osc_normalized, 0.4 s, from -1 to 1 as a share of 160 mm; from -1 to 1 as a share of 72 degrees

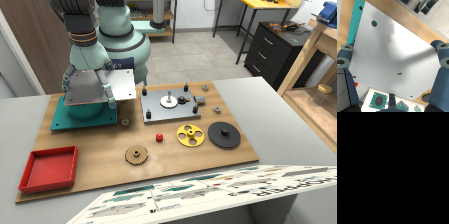R 443 -32 105, 0 -1 -100, -6 100 -1, 142, tips 0 -83 142, 80 43 139, -80 43 139. Base. Camera 916 94 470, -69 14 -71, 15 99 5

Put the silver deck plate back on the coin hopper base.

[-0.016, 0.534, -0.002, 0.000, 0.000, 0.000, -1.00, 0.000, 0.000, 0.000, 0.000, 0.000, 0.000, 0.000, 0.000, 0.000, 0.000, 0.000, 0.000]
